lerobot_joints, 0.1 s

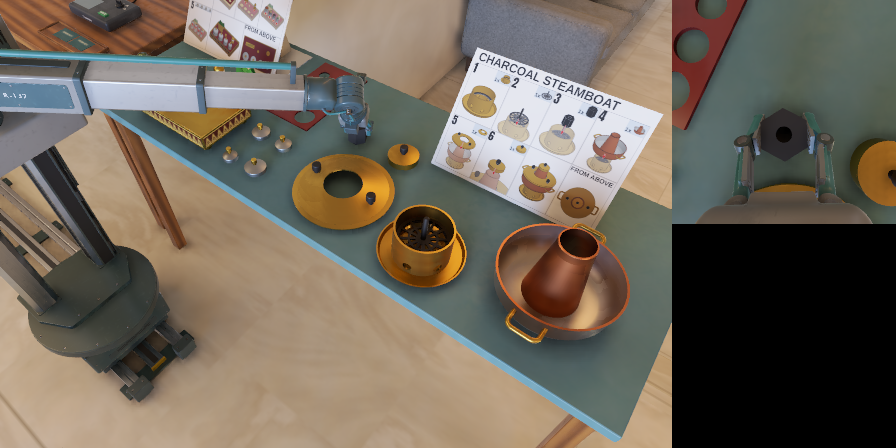R joints -44 82 221 198 30 -74 101, 629 704 31, -23 46 -86, 89 45 0, 47. Torso joints 660. Base. Camera 1271 -148 936, -41 48 -78, 78 63 -3
{"j1.pos": -43.6, "j2.pos": 82.0, "j3.pos": 220.5, "j4.pos": 198.3, "j5.pos": 30.2, "j6.pos": -74.4, "j7.pos": 100.7, "grip.pos": 49, "t1.pos": 659.8, "forward.pos": 0.0, "left.pos": 0.0, "turn_left.pos": 0.0}

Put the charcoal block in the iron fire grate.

{"j1.pos": -43.3, "j2.pos": 83.4, "j3.pos": 218.6, "j4.pos": 196.5, "j5.pos": 30.0, "j6.pos": -75.3, "j7.pos": 102.0, "grip.pos": 31, "t1.pos": 659.9, "forward.pos": 0.0, "left.pos": 0.0, "turn_left.pos": 0.0}
